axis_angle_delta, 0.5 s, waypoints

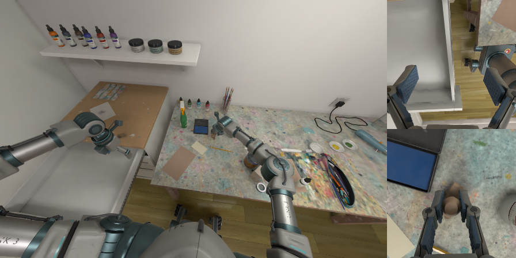R 700 11 45, 37 20 -91, 47 -88 -1, 23. L 312 420 242, 0 0 -100, 1 -100 0, 96. Head 14 53. Camera 137 22 792, 58 15 -80, 25 -97 0

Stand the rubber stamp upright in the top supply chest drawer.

right position: -0.6 0.4 4.0; rotation: 0.69 0.45 -0.56 0.2; gripper: 0.0
left position: -0.1 0.0 -0.1; rotation: 0.29 -0.25 -0.92 0.5
